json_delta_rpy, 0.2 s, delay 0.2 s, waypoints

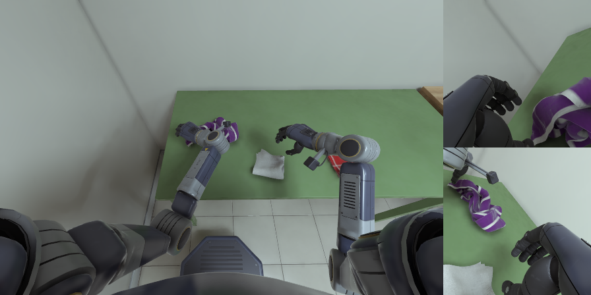R 459 -230 973, 21 13 -97, 82 52 25, 37, tips 15 20 124, 21 73 126, 4 73 126, -12 74 122, -28 75 109. L 583 144 871, 28 30 -91, -59 -69 -42, 52, tips 14 -13 124, 22 -80 125, 4 -80 125, -13 -79 122, -28 -82 109. Base. Head 0 56. Camera 104 -1 1491, 56 0 -83, 0 -100 0

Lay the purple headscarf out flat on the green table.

{"right": {"position": {"x": 0.0, "y": 0.1, "z": -0.3}, "rotation": {"roll": -0.1, "pitch": 0.1, "yaw": -0.5}, "thumb": {"thumb_x": -0.1, "thumb_y": -0.3, "thumb_z": 0.0}, "index": {"index_x": 0.0, "index_y": -0.2, "index_z": 0.2}, "middle": {"middle_x": 0.0, "middle_y": 0.1, "middle_z": 0.0}, "ring": {"ring_x": 0.0, "ring_y": 0.1, "ring_z": 0.0}, "little": {"little_x": 0.1, "little_y": 0.2, "little_z": 0.0}}, "left": {"position": {"x": 2.0, "y": 4.0, "z": -4.0}, "rotation": {"roll": -8.4, "pitch": 7.5, "yaw": 10.9}, "thumb": {"thumb_x": 1.0, "thumb_y": 0.1, "thumb_z": 0.2}, "index": {"index_x": 0.0, "index_y": -0.6, "index_z": -0.2}, "middle": {"middle_x": 0.2, "middle_y": -0.1, "middle_z": 0.2}, "ring": {"ring_x": 0.0, "ring_y": -1.5, "ring_z": -0.3}, "little": {"little_x": 0.2, "little_y": -0.4, "little_z": -0.2}}, "base": {"forward": -0.1, "left": -0.3, "turn_left": 0.0}}
